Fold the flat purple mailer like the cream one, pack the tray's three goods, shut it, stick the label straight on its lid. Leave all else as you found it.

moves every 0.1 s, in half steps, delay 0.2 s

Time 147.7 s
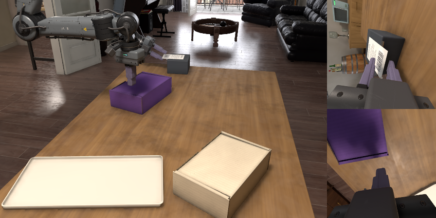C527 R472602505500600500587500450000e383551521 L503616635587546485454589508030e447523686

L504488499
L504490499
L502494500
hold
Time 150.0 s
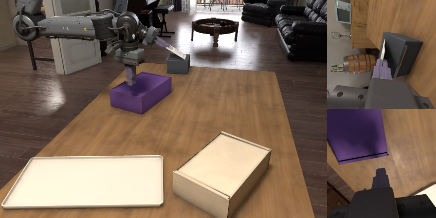C527 R472602505500600500587500450000e383551521 L509601634587547485454588508000e454515693

L477468427500508500500
L462492406500510500500
L457502397500510498500e463552457
L458504399500510498500
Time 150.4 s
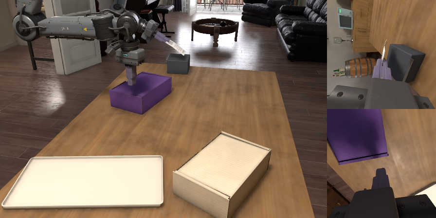C527 R472602505500600500587500450000e383551521 L505594619586547480454588511000e451518691

L460504400500512500500
L458506399498512500500
L458506399498512500500
L458504399500512500500
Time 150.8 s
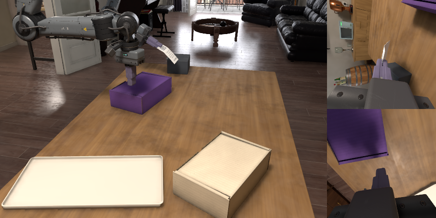C527 R472602505500600500587500450000e383551521 L496595597584547473456588514000e442529680

L458504401500512500500
L456504399500512500500
L456504399500512500500
L458504401500510502500e480530433
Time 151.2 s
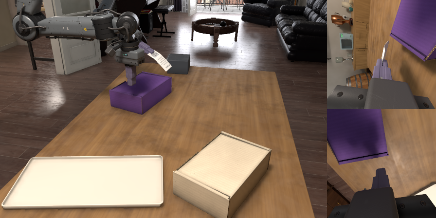C527 R472602505500600500587500450000e383551521 L486596575582546466457589518000e435537666

L458504401500510502500
L459504403500512500500
L465504420498510500500
L474502440498508500500
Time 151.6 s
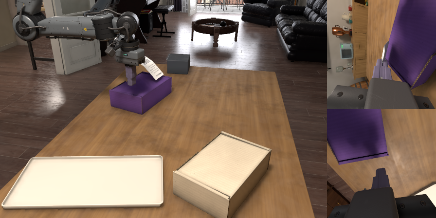C527 R472602505500600500587500450000e383551521 L477597553579547460459588522000e430543650

L487502470
hold
L500500500
hold
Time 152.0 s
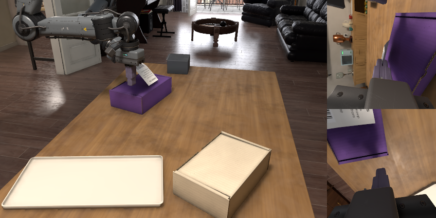C527 R472602505500600500587500450000e383551521 L473597545577547457459589523000e428544644

L500502500
L500514502
R501502504 L500526502
R508506519 L495526503
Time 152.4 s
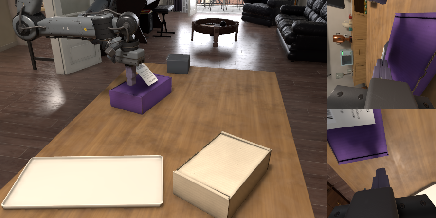C527 R472602505500600500587500450000e383551521 L473599545577547457459588523000e428544644

R517512539 L489522505
R527518562 L487522507
R534524576 L490522509
R538526582502498500500 L492524508
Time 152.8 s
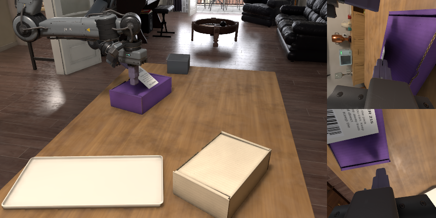C527 R475605513500600500587500450000e385552518 L471604546577546456459589522000e428544643

R538528583 L491526506
R538528582 L492526502
R536530574 L494524501
R523530546 L496524501
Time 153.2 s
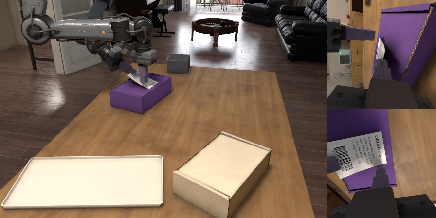C527 R484611531500600500587500451000e395553514 L470609547577546456459589522000e427544642

R510528518 L499522502
R500522502
R500514500500500500500 L500500500500500500514
L500496500
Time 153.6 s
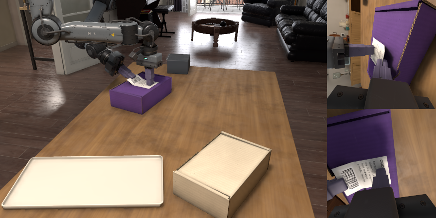C527 R487616537500600500587500451000e400554514 L469614547577546456459589523000e427545640

hold
L498496500500500500500
hold
hold
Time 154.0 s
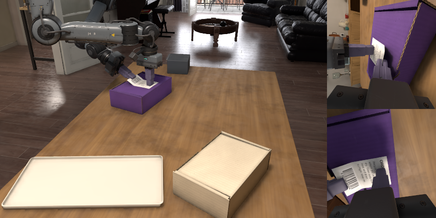C527 R487616537500600500587500451000e400554514 L469613547577547457459588523011e427545640

hold
L490496509
L481492515500500500507
R498512500 L474482531503500505500
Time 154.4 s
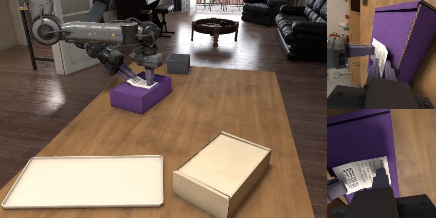C527 R487616537500600500587500451000e400554514 L468613547577547456459588523014e426544641

R498510500 L476470547506500509512
R495500503 L485456565510500516500
R487492507 L495450573511500520507
R467490518 L499454564510500518500e515472571
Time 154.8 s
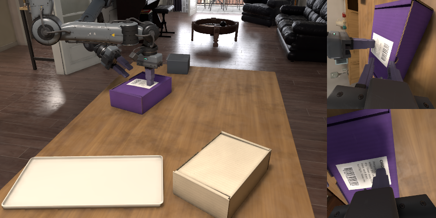C527 R487616537500600500587500451000e400554514 L464606557573554459453584527033e425540652

R451496526 L500466545508500515500
R459506520 L499482523504500507500
R479514509
R495514503
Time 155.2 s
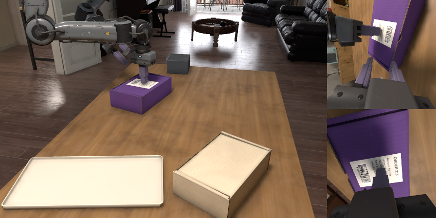C527 R479616542500600500587500451000e394553512 L463599568566564462444577531040e427535664

R498510500
R496498501
R489488505
R469488518
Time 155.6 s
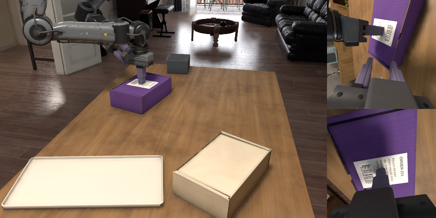C527 R478617542500600500587500451000e393553512 L464599568567564462444577531040e427535664

R455496527
R462506521
R481514508
R497514503
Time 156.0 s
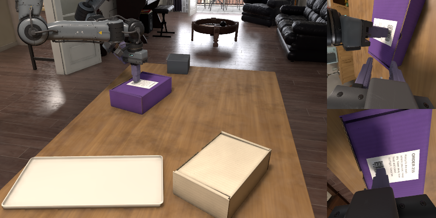C527 R470616547500600500587500451000e388552509 L463599568567564462444577531040e427535664

R500512500
hold
hold
R500498502500508500500
R500486500500518500500
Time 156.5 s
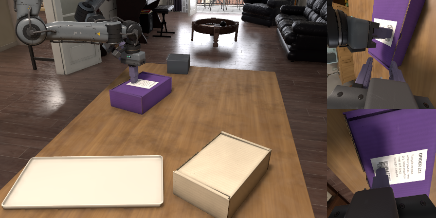C527 R470617547500600500587500451000e388552509 L463599568567564462444577531040e427535664

R500470498502526500500
R494456493502530500522
R480444476500516500500
R464440453498498500540e455490482
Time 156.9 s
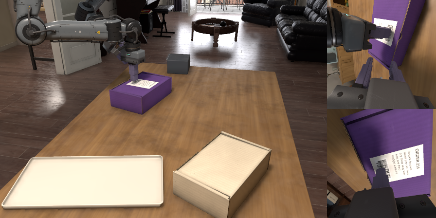C527 R469613547500600500579500438000e386552509 L464599568567564462444577531040e427535664

R453444439498484500540e439484484
R450448436500474500540e433480495
R459458446500476502540e441480502
R470472460500482500532e460484503
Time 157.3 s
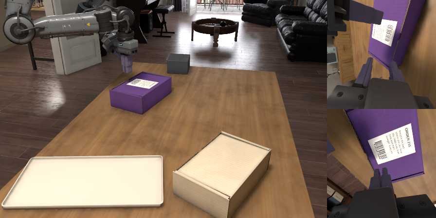C527 R461600536501600500581500441021e374549506 L463599567567564462444577531040e427535664

R485486479498490500500e478492501
R494496493498496500500e496498499
Re501500498
hold
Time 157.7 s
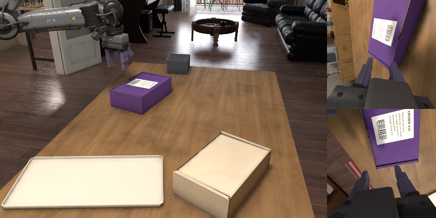C527 R455595529500600500587500451060e368547507 L463599568567564462444577531040e427535664

hold
hold
hold
hold
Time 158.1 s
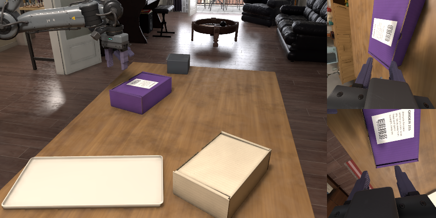C527 R456595529500600500587500451060e368547507 L463599568567564462444577531040e427535664

hold
hold
hold
hold
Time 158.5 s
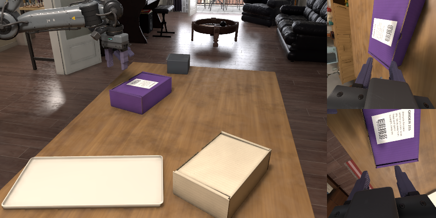C527 R456595529500600500587500451060e368547507 L463599568567564462444577531040e427535664

hold
hold
hold
hold
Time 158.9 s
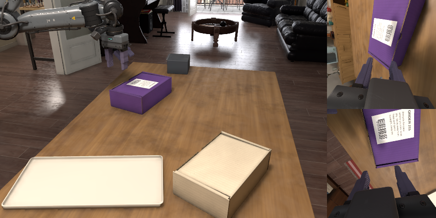C527 R456595529500600500587500451060e368547507 L463599568567564462444577531040e427535664

done
